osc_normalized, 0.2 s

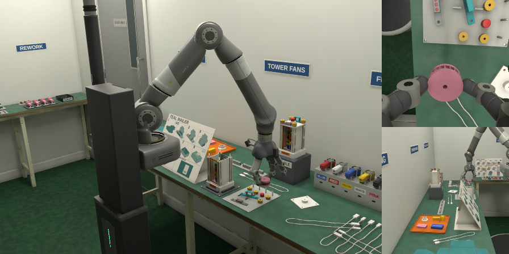R 445 -279 161, 0 0 -100, 100 1 0, 44, tips 0 -35 176, 30 94 176, 0 32 178, -30 94 176. Base. Camera -709 -1259 881, 59 75 -31, 78 -63 -4

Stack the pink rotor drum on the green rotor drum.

[0.021, 0.289, 0.084, 0.000, 0.000, 0.000, 0.61, 0.000, 0.000, 0.000, 0.000, 0.000, 0.000, 0.000, 0.000, 0.000, 0.000, 0.000, 0.000, 0.000, 0.000, 0.000]
